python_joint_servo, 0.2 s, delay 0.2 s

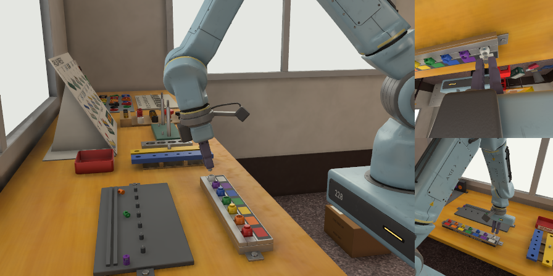R joints 19 35 6 117 -22 49 -19, 452 -116 61, -23 0 -97, 0 -100 0, 8. Torso joints 450. Base. Camera 626 693 321, -20 -95 -24, -98 21 -1
arm.servo_j([0.337, 0.606, 0.098, 2.037, -0.388, 0.854, -0.338])
arm.gripper.move(0.008)
torso.move(0.450)
base.move(0.000, 0.000, 0.000)

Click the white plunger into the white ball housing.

arm.servo_j([0.332, 0.619, 0.096, 2.047, -0.385, 0.836, -0.327])
arm.gripper.move(0.000)
